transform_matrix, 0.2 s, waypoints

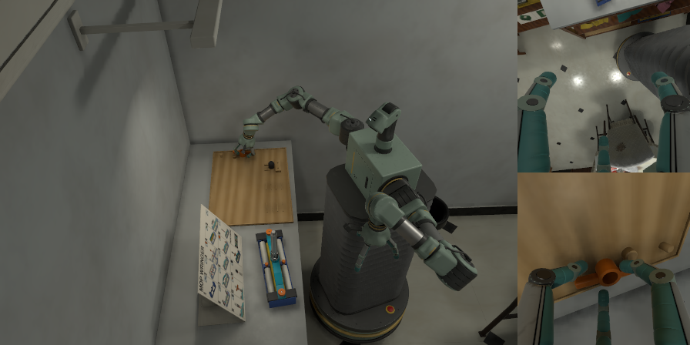R 434 -674 44, 15 -27 -95, 47 -82 31, 54, tips 0 -35 146, 31 17 147, -30 17 147. L 253 359 404, 0 0 -100, 0 -100 0, 142, tips 0 82 147, 71 -41 147, -71 -41 147. Base. Camera 796 1040 1624, -17 -68 -71, -95 30 -6
right matrix: 0.867 0.474 0.154 0.434 0.499 -0.824 -0.268 -0.674 0.000 0.309 -0.951 0.044; gripper: 0.054; thumb: 0.000 -0.035 0.146; index: 0.031 0.017 0.147; middle: -0.030 0.017 0.147
left matrix: 1.000 0.000 -0.001 0.253 0.000 -1.000 0.000 0.359 -0.001 0.000 -1.000 0.404; gripper: 0.142; thumb: 0.000 0.082 0.147; index: 0.071 -0.041 0.147; middle: -0.071 -0.041 0.147
base: 0.000 0.000 0.000

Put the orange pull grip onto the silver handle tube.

right matrix: 0.870 0.468 0.152 0.435 0.492 -0.828 -0.268 -0.674 0.000 0.308 -0.951 0.032; index: 0.030 0.017 0.147; middle: -0.031 0.017 0.147
left matrix: 1.000 0.000 -0.002 0.254 0.000 -1.000 0.000 0.359 -0.002 0.000 -1.000 0.404
